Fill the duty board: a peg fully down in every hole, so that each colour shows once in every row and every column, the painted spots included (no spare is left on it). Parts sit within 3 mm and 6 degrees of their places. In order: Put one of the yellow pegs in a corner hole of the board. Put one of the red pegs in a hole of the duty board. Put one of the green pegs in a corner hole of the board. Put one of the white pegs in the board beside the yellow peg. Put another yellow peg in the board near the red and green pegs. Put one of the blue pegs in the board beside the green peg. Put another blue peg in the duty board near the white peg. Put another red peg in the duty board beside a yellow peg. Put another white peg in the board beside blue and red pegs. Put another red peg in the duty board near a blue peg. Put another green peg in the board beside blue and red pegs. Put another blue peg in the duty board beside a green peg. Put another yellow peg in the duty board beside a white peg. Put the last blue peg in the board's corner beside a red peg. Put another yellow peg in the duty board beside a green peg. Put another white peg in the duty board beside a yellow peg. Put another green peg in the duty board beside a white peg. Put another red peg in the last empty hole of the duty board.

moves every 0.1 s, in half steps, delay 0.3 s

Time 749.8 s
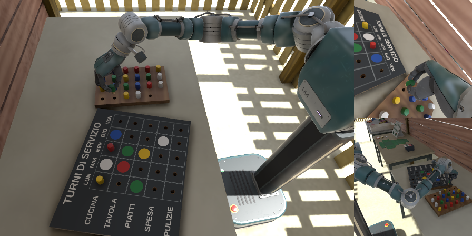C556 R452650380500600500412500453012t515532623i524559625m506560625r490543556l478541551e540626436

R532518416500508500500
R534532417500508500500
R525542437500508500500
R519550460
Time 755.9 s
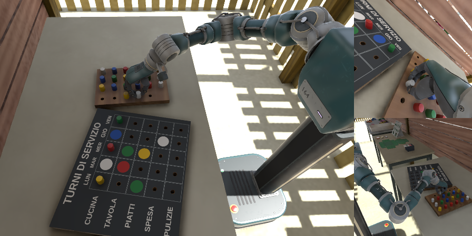C556 R472669392500600500401500486013t515532624i524559625m506559624r490540564l479540557e558632451

Rr500500497l500500498
hold
Rt501513496r500501497l500500498
R503496499
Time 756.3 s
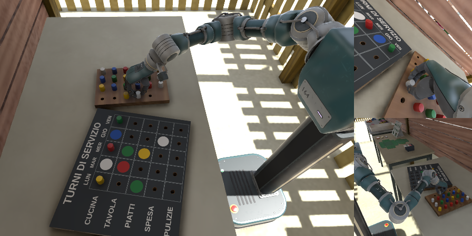C556 R472669392500600500401500486012t515532624i524560625m506559625r491540560l479540555e558632451

R503488499
R503478499r499501499l500501499
R503466499
R501452496
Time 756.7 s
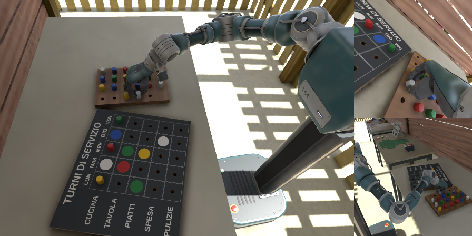C556 R472668393500600500401500486012t515532624i524560625m506559625r491541557l479540552e558632451

R501434492r500502499l500501499
R499430472500496500500
R497434442500490500500
R497450414500486500500e447498451
